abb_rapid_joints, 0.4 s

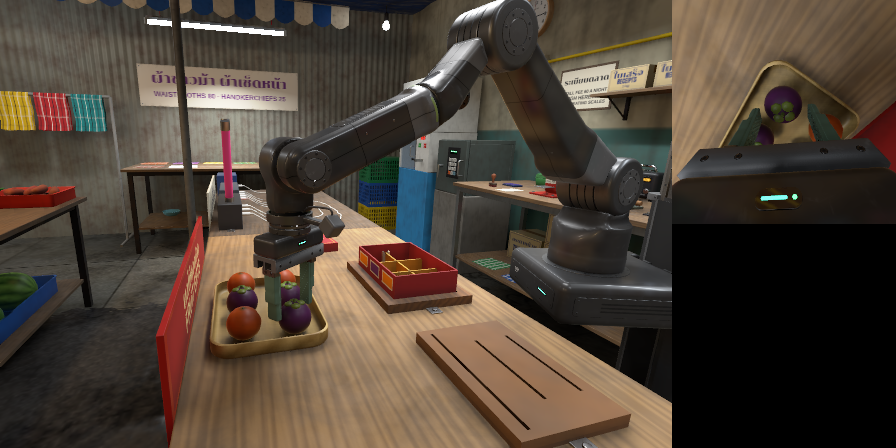R joints -30 63 51 0 67 62, 674 280 53, 0 0 -100, 52 85 0, 63. Torso joints 444. Base. Camera 569 815 316, 6 -97 -24, -100 -7 1
MoveAbsJ [-30.1,62.7,50.6,-0.1,66.5,61.8], vmax, fine, tool0;
g_MoveTo 63.1;
Set_torso [444.3];
Set_base [0.0,0.0,0.0];

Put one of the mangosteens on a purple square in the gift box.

MoveAbsJ [-30.1,62.9,50.9,-0.1,66.2,61.8], vmax, fine, tool0;
g_MoveTo 49.1;
Set_base [-0.1,0.1,0.0];
